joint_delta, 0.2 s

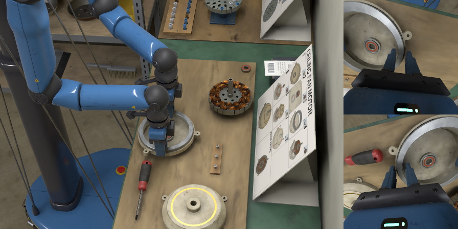R joints -3 -11 103 0 -91 3, 362 -199 55, 0 0 -100, -1 100 0, 28. L joints -42 4 87 0 -91 42, 362 -38 56, 0 0 -100, -1 100 0, 28. Torso joints 828. Base. Camera 640 -1313 1436, -14 67 -73, 99 15 -6

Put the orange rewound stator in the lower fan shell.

R495502522500477505508 L502495529501476498500 B500500500
